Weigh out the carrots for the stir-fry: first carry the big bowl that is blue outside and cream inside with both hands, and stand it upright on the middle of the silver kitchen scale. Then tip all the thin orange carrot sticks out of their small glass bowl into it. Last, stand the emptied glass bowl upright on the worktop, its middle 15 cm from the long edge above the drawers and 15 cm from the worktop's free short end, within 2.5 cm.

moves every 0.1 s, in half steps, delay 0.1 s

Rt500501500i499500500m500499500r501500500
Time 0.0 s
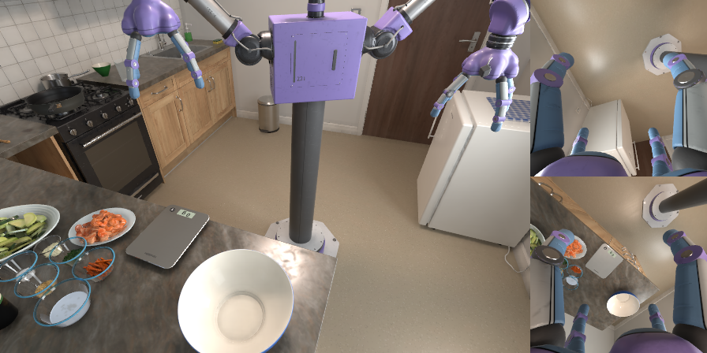C538 R432558434500600500590500457196t500390679i609500679m500609679r391500679 L656595448500600500400500492195t500610679i610500679m500390679r390500679

R496508484494500492500t500512500i488500500m500488500r512500500
R489522458487498480500
R482534440482498471500t500510499i489500499m500490499r510500499
R481538433479498468500t500506499i490500499m500490499r510500499
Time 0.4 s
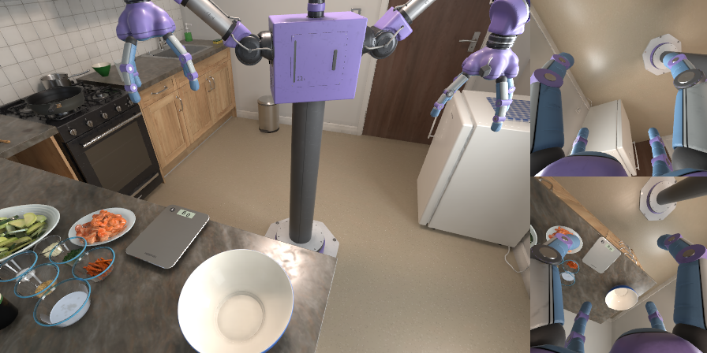C538 R431561428510599494590489458177t500402679i598500679m500598679r402500679 L656595448500600500400500492195t500610679i610500679m500390679r390500679

R483538437477500469500t500505500i489500500m500489500r511500500
R483538437477500469500t500505500i488500500m500488500r512500500
R483540437477500469500t500507500i487500500m500487500r513500500
R483542437477502469500t500508500i488500500m500488500r512500500
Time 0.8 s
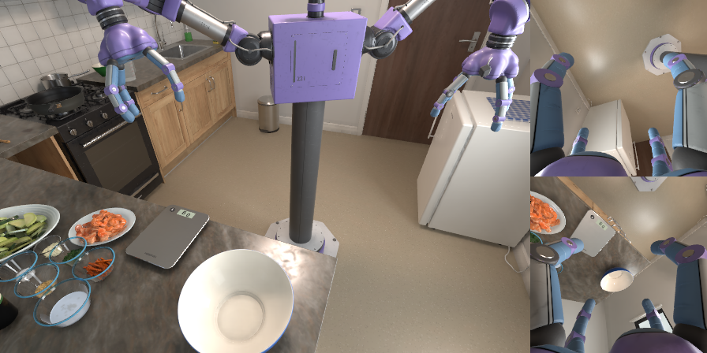C538 R428569413532592479585462463156t500409679i584500679m500584679r416500679 L656595448500600500400500492195t500610679i610500679m500390679r390500679

R483546439475504470500t500509500i488500500m500488500r512500500
R483548441476504472500t500509500i488500500m500488500r512500500
R485550442476504472500t500509500i488500500m500488500r512500500
R486552444476504472500t500509500i489500500m500489500r511500500
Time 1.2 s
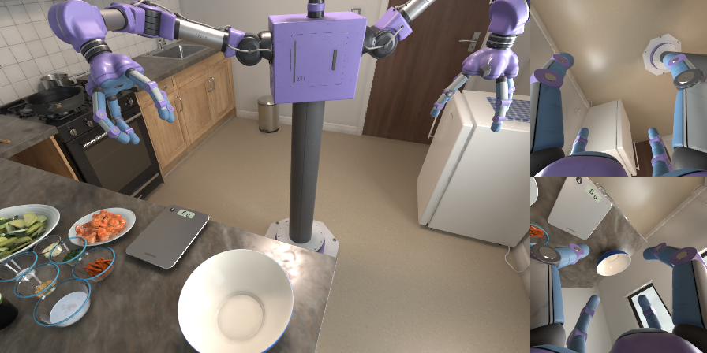C538 R425578400551578464573439470129t500421679i569500679m500569679r431500679 L656595448500600500400500492195t500610679i610500679m500390679r390500679

R487556446476506472500t500509500i495500500m500495500r505500500
R487558446476508472500t500511500i496500500m500496500r504500500
R490560447474510473500t500512500
R491562448474512473500t500503500i493500499m500493499r507500499
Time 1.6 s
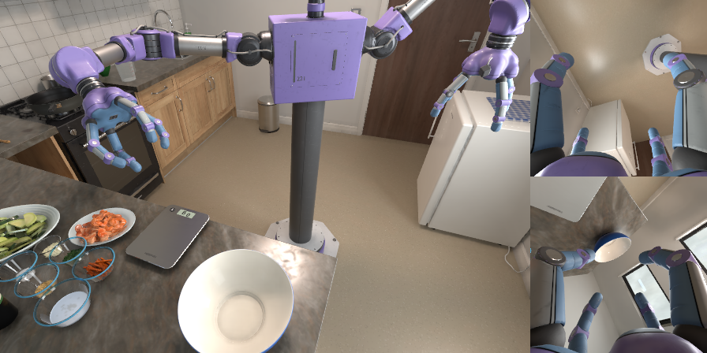C538 R422589388563559450557421479108t500434679i561500679m500561679r439500679 L656595448500600500400500492195t500610679i610500679m500390679r390500679

R491564448474514473500t500509498i482500496m500482496r518500496
R494568449475516475500t500504500i496500500m500496500r504500500
R496568450476518476500t500502500i506500501m500506501r494500501
R498566454478520475500t500498501m500510502r490500502
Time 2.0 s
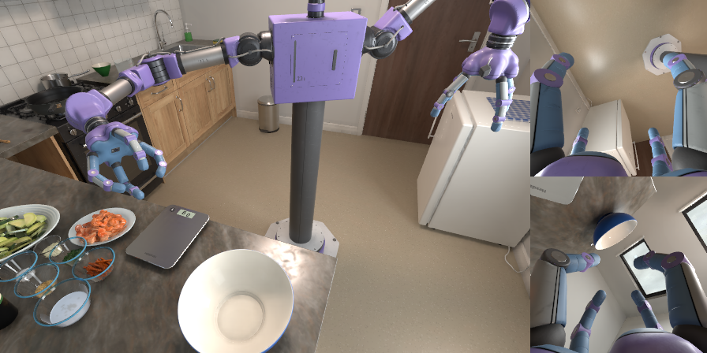C538 R421602377567535435539408490090t500442678i551500677m500552677r449500678 L656595448500600500400500492195t500610679i610500679m500390679r390500679

R499564460480522479500i506500501
R498560470482526482500
R496552480487530484500
R496544488491534487500
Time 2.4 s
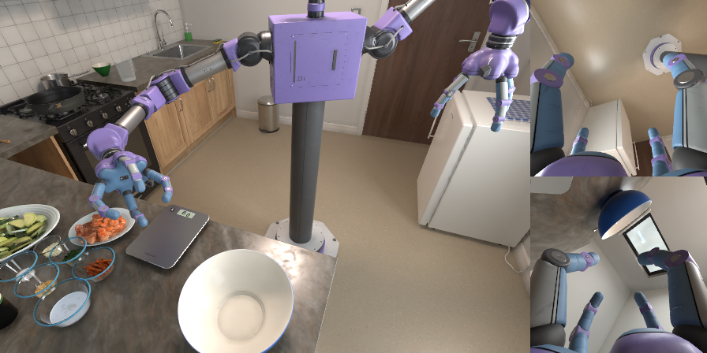C538 R420615369559516420523403498100t500440679i559500679m500559679r441500679 L656595448500600500400500492195t500610679i610500679m500390679r390500679

R498536492495534491500
R499534494502532495500
R501530493504532495500
R502528495508532498500
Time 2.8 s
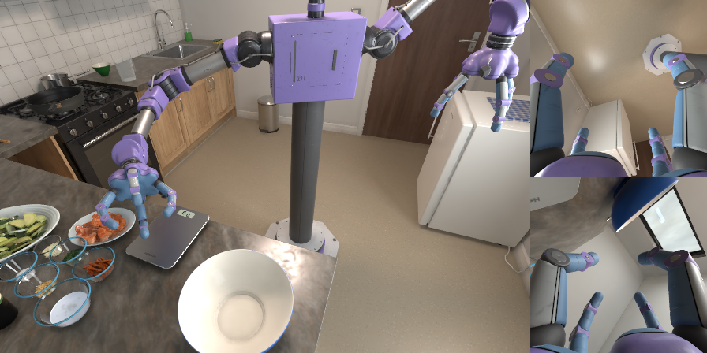C538 R419622367539510408516401496100t500440679i559500679m500559679r441500679 L656595448500600500400500492195t500610679i610500679m500390679r390500679

R503526496512532498500
R502520495516530501500
R500516496521526500500
R498514496523522501500
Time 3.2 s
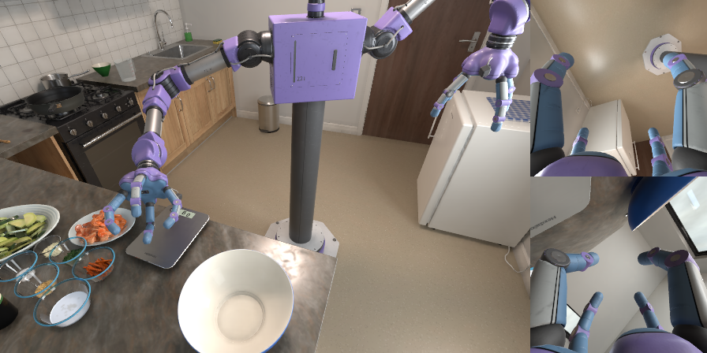C538 R418628366518519403513402483100t500440679i559500679m500559679r441500679 L656595448500600500400500492195t500610679i610500679m500390679r390500679

R496514500529520503500
R492512502533516503500
R486512507535512502500
R483516511537508501500
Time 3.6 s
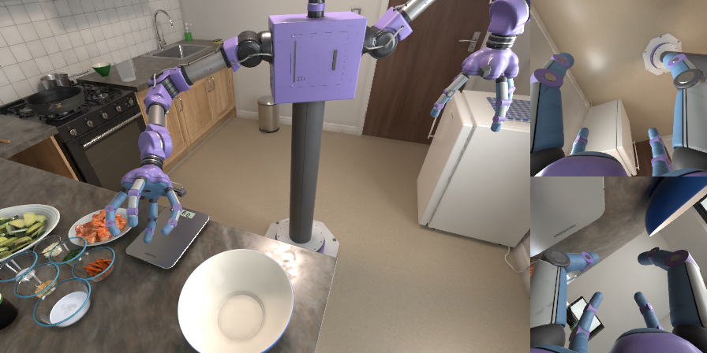C538 R416631366505539408511409461100t500440679i559500679m500559679r441500679 L656595448500600500400500492195t500610679i610500679m500390679r390500679

R479516516538506500500
R477516521539502497500
R472516528539498497500
R469518535538496498500
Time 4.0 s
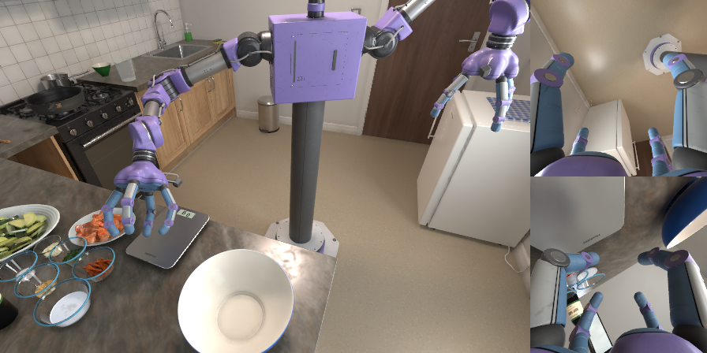C538 R412636371503563422510423437100t500440679i559500679m500559679r441500679 L656595448500600500400500492195t500610679i610500679m500390679r390500679

R467516540537494497500
R466516543537492494500
R465514545537490494500
R465516550537488492500
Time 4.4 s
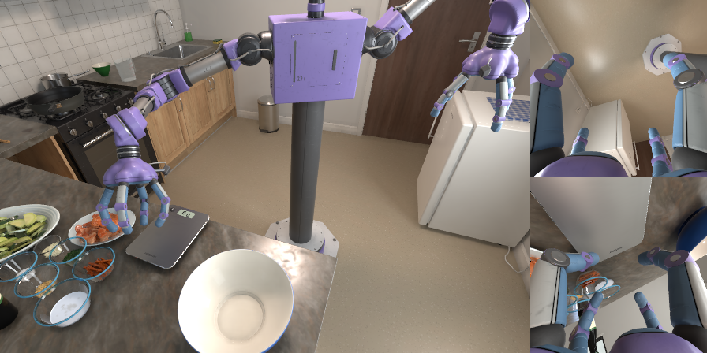C538 R406640380509581442512441420100t500440679i559500679m500559679r441500679 L656595448500600500400500492195t500610679i610500679m500390679r390500679

R470516545534486491500
R477516534530484489500
R488514520522488491500
R495508507511494494500
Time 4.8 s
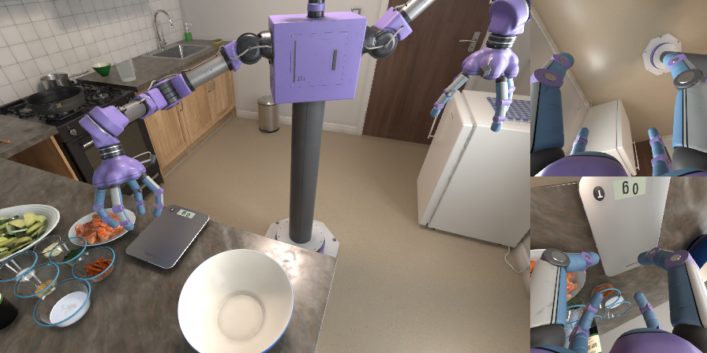C538 R401643389520591463518459410100t500440679i559500679m500559679r441500679 L656595448500600500400500492195t500610679i610500679m500390679r390500679

hold
hold
hold
hold
R500514500 L498502496493502508500t500493500i493500500m500507500r507500500
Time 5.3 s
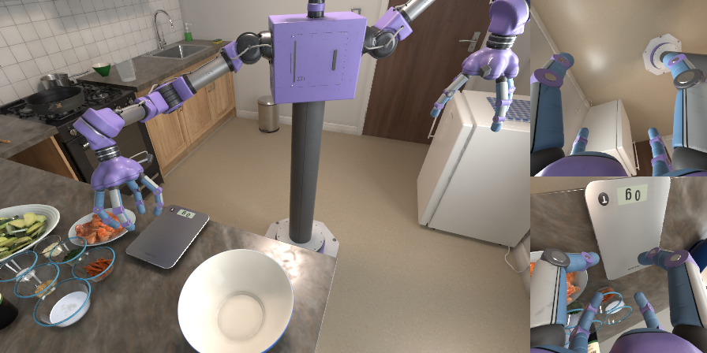C538 R400644390522591466519461410100t500440679i559500679m500559679r441500679 L656595448500600500400500492195t500610679i610500679m500390679r390500679

R501530497 L496502493486504516500t500488500i488500500m500512500r512500500
R503534496 L495504491481506519500t500489500i489500500m500511500r511500500
R501530497 L491506487481506519500t500492500i489500500m500511500r511500500
R500528500 L485506485482504518500t500495500i489500500m500511500r511500500
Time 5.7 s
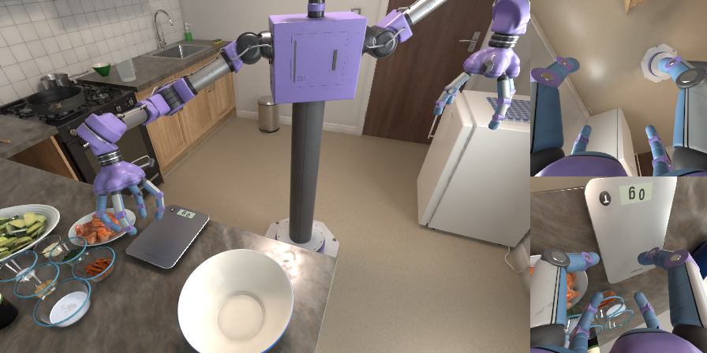C538 R401648389522591466519462410100t500440679i559500679m500559679r441500679 L655595447491599491401490495177t500598679i598500679m500402679r402500679

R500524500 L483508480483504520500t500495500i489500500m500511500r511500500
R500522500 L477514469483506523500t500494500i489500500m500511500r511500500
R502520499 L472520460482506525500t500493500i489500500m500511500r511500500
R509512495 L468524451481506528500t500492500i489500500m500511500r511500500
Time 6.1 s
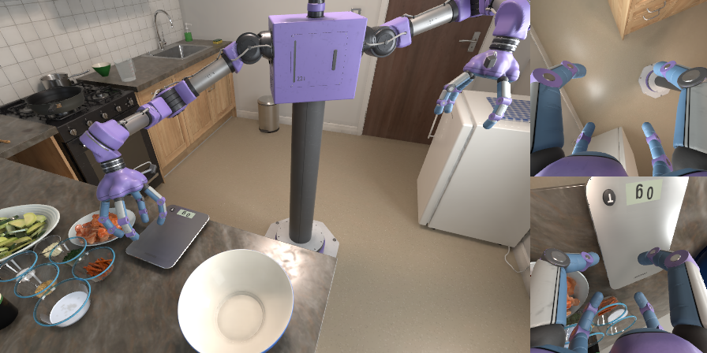C538 R401654389522591466519462410100t500440679i559500679m500559679r441500679 L650597441475595479403475501156t500591679i585500679m500415679r415500679

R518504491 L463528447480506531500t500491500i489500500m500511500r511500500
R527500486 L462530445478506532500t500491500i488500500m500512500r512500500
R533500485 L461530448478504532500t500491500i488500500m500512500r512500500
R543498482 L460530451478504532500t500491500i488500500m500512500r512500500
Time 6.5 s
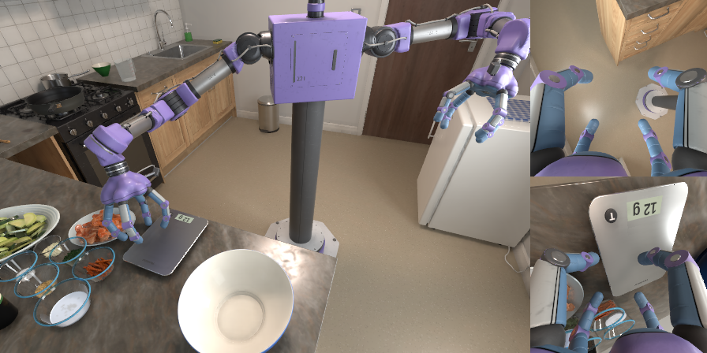C538 R404655387522591466519462410100t500440679i559500679m500559679r441500679 L642602431454583468411455511131t500580679i571500679m500429679r429500679

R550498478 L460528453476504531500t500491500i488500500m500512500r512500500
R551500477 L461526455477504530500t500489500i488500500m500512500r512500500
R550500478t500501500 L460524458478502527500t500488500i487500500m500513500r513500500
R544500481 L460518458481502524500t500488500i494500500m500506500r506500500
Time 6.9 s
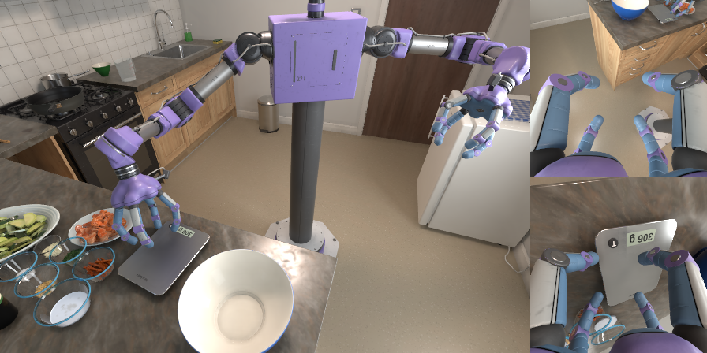C538 R413655383522591466519462410100t500440679i559500679m500559679r441500679 L633608421436565458424439522104t500567679i556500679m500444679r444500679

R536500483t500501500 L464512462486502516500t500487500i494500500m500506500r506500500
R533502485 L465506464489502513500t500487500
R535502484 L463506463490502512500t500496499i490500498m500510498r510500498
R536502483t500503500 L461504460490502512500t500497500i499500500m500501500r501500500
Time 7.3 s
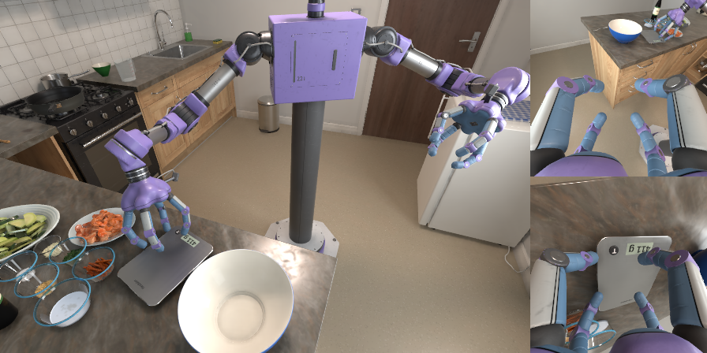C538 R421655380522592466519462409102t500438679i559500679m500559679r441500679 L625610413427550453434432531079t500551679i548500679m500452679r452500679

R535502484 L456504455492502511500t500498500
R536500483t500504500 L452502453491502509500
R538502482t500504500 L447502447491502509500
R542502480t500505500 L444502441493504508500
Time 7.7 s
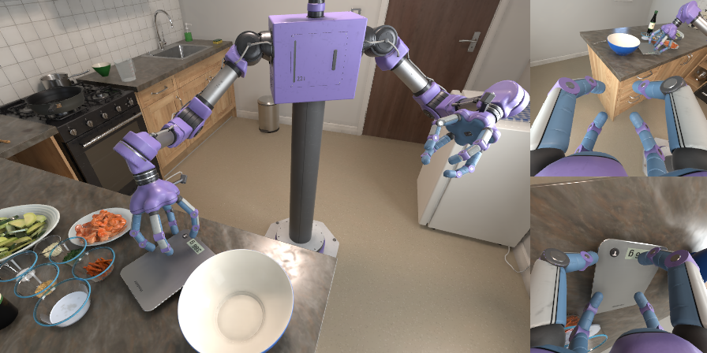C538 R428655377522592466519462409102t500438679i559500679m500559679r441500679 L616610403422541452440429537074t500547679i546500679m500454679r454500679

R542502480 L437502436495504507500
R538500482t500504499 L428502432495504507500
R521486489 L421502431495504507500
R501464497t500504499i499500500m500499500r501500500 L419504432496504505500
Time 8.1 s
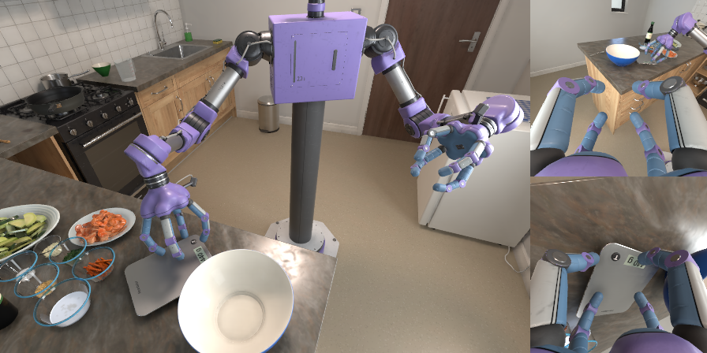C538 R437655373522592466519462409099t500441679i559500679m500559679r441500679 L602611390418533453446427542074t500547679i546500679m500454679r454500679

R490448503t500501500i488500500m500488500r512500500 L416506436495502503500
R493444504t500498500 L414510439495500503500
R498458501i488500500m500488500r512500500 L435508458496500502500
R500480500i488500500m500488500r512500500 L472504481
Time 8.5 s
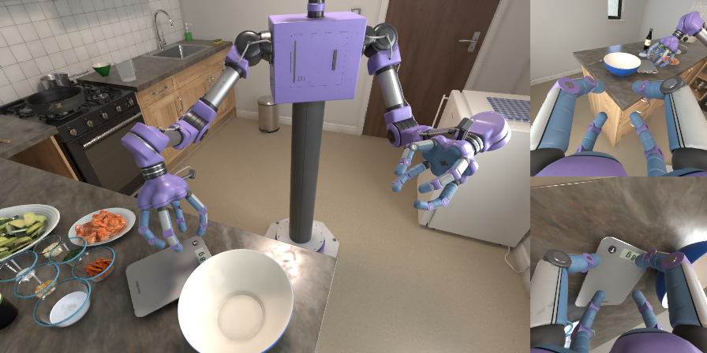C538 R436646373522591466519462410089t500443678i551500679m500551679r449500679 L584612376416529454450427546074t500547679i546500679m500454679r454500679

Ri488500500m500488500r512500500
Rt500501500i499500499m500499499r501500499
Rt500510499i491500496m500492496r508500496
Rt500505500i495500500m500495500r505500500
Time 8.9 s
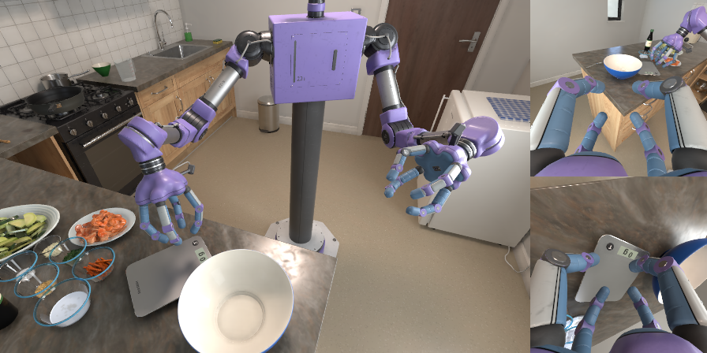C538 R436643373522591466519462410078t500442678i539500679m500539679r461500679 L580612373416528454450427547074t500547679i546500679m500454679r454500679

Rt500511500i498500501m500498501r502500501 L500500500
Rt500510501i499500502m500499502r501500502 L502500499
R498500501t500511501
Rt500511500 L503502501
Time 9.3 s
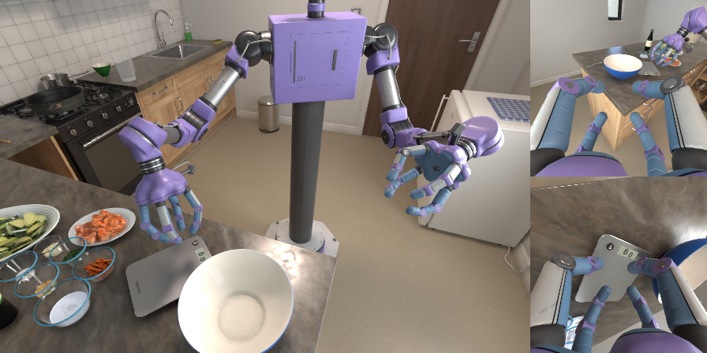C538 R436643373522591466519462410062t500454679i536500679m500536678r464500678 L580612373416528454450427546074t500547679i546500679m500454679r454500679

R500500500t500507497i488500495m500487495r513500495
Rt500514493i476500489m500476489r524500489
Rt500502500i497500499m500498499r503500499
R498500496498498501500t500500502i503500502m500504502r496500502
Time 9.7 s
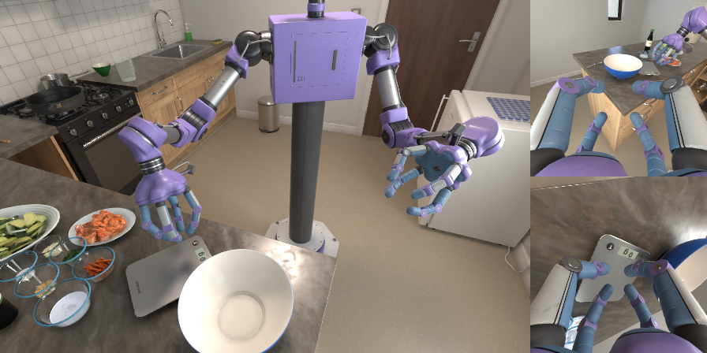C538 R436643373522591466519462410036t500467676i523500674m500523674r477500674 L580612373416528454450427546074t500547679i546500679m500454679r454500679

R488496481494494501500t500486504i520500506m500520506r480500506
R478494466489490501500t500470503i536500505m500536505r464500505
R474492459488490499500t500469502i540500503m500541503r455500503
R477494460486488499500t500471499i535500500m500535500r465500500
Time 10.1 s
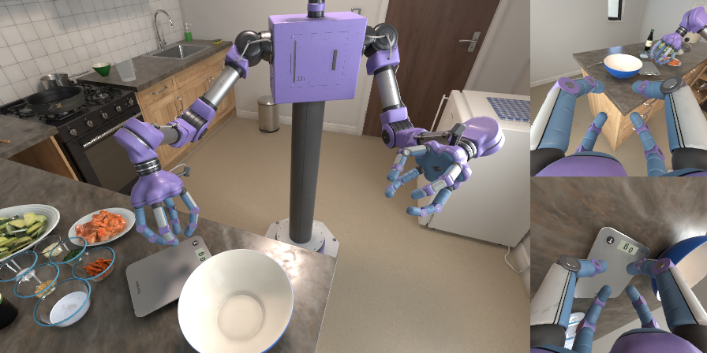C538 R434642369523590463523458412067t500454679i540500679m500540679r460500679 L580612373416528454450427546074t500547679i546500679m500454679r454500679

R477492460485488501500t500484499
R474494459485488501500m500509499
R474494459485490501500
R474494459485490501500
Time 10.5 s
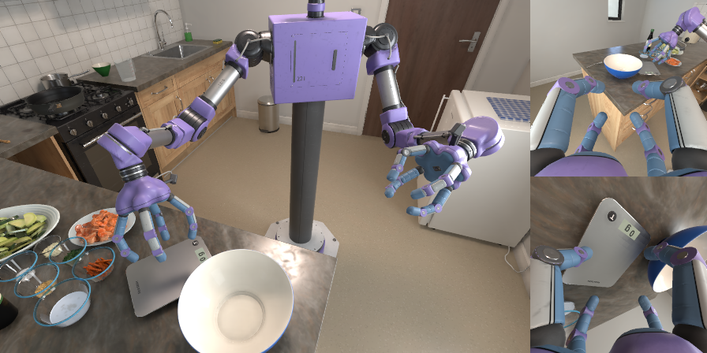C538 R429641360527586457530450419129t500426679i574500679m500574679r426500679 L580612374416528453450427546074t500547679i546500679m500454679r454500679

R475494461484488499500
R477494460482488500500
R476494458483490502500
R476494458483490502500
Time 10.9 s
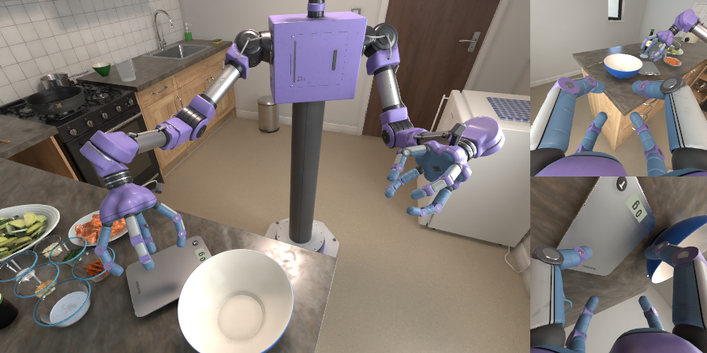C538 R424639352532581450537441428130t500425679i574500679m500575679r425500679 L580612373416528454450427546074t500547679i546500679m500454679r454500679

R476494458480488501500
R475494461479488502500
R476494463479488502500
R477494465480488501500
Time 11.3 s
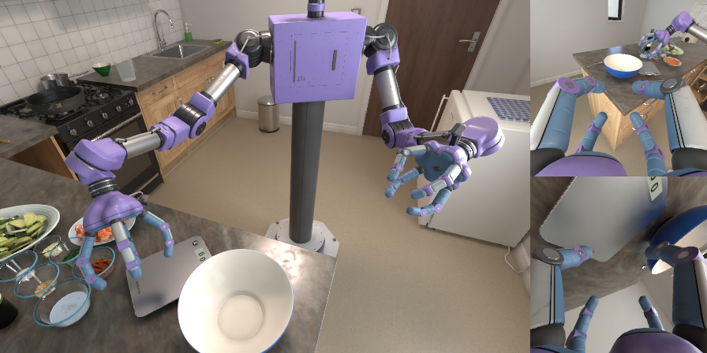C538 R419638343536574443544433441130t500425679i575500679m500575679r425500679 L580612374416528453450427546074t500547679i546500679m500454679r454500679

R480496470480488501500
R485498476481488503500
R490502485483488502500
R494506489485488501500
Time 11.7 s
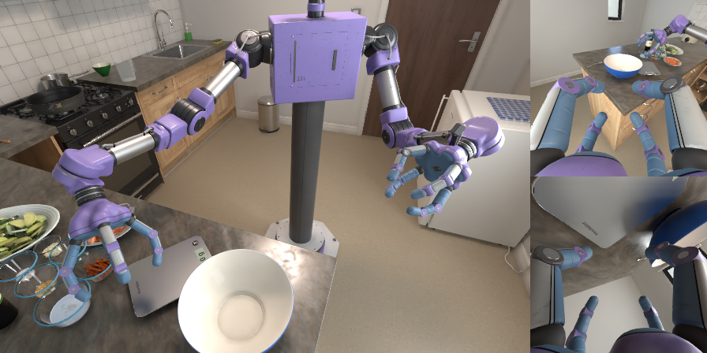C538 R415637336541566437550426455130t500425679i575500679m500575679r425500679 L580612374416528453450427546074t500547679i546500679m500454679r454500679

R495520496
R499530498
R500532500
R500528500
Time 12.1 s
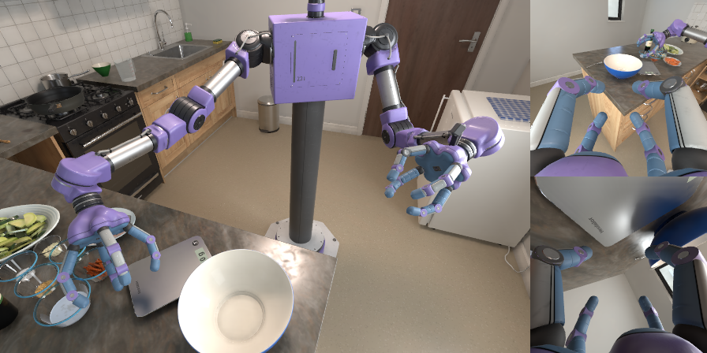C538 R414640335545562435552423463130t500425679i575500679m500575679r425500679 L580612374416528454450427546074t500547679i546500679m500454679r454500679

R500524500
R500520500
R500516500
R500510500
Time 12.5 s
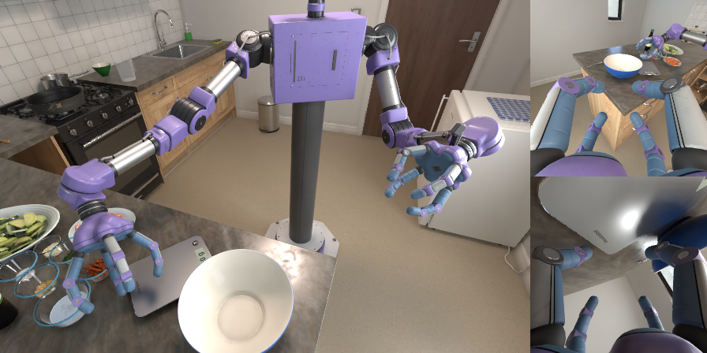C538 R414645335545562435552423463130t500425679i575500679m500575679r425500679 L580612373416528454450427546074t500547679i546500679m500454679r454500679

R506506503
R514502509
R520500512
R525500514500498500500
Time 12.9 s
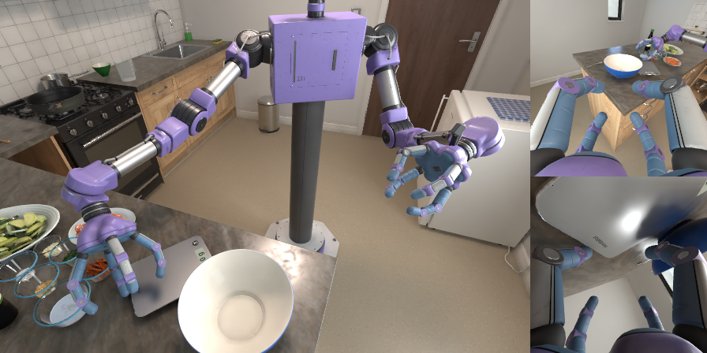C538 R416647335544562435553423463130t500425679i575500679m500575679r425500679 L580612374416528454450427546074t500547679i546500679m500454679r454500679

R533502516
R535502515501496497500
R537502514
R537502514501496497500
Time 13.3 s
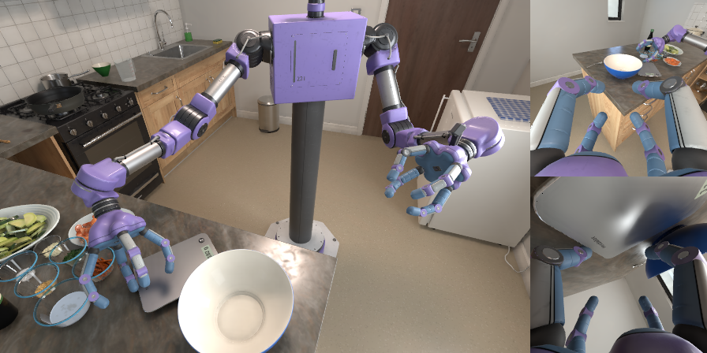C538 R421647338544562436554424464130t500425679i575500679m500575679r425500679 L580612374416528454450427546074t500547679i546500679m500454679r454500679

R537502514501496497500
R536502513500494496500
R532502510500494496500
R527502508501494497500
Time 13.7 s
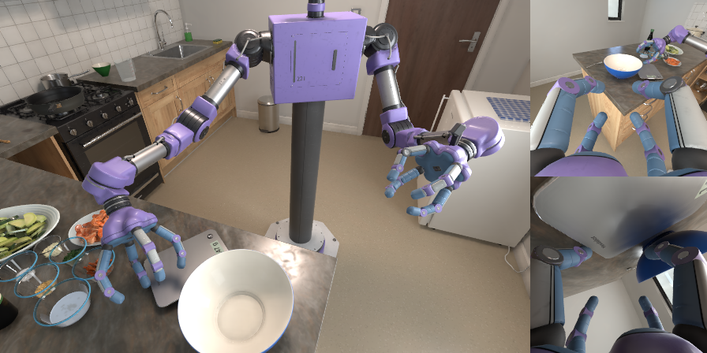C538 R428647341547562437555424466130t500425679i575500679m500575679r425500679 L580612374416528454450427546074t500547679i546500679m500454679r454500679

R516502505
R508502503
R503502501
hold
